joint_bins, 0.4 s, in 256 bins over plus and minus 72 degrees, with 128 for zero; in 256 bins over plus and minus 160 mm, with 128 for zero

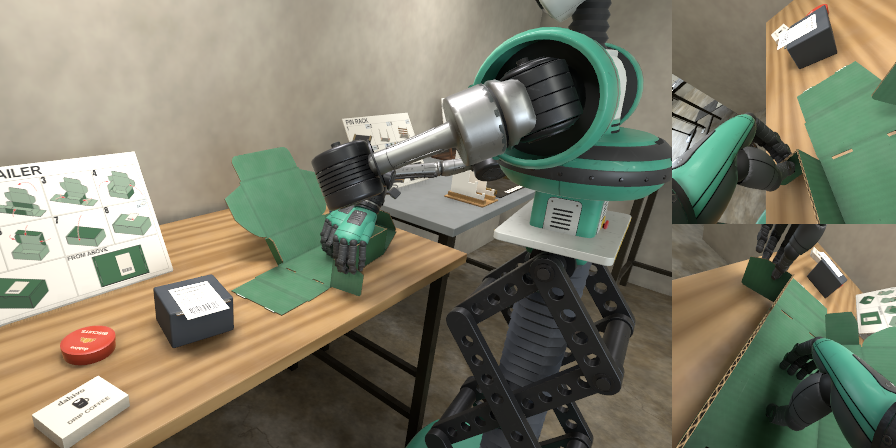R joints 45 18 -58 67 -103 61 118, 478 0 797, 1 0 -100, 0 100 0, 50, tips 15 15 124, 21 80 125, 4 80 125, -13 80 121, -28 82 110. L joints 62 31 -92 101 53 -115 171, 372 155 847, 3 0 -100, 14 -99 0, 0, tips 16 -39 124, 20 -51 125, 5 -51 125, -13 -50 121, -28 -49 109. Torso joints 333. Base. Camera -142 920 1308, 54 -76 -36, -80 -60 6

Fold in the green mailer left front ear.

128 128 128 128 128 128 128 131 128 128 128 128 127 129 128 128 128 128 128 128 128 128 128 128 128 128 128 128 128 128 0 125 159 145 129 110 137 130 119 133 127 124 130 128 126 128 128 128 128 128
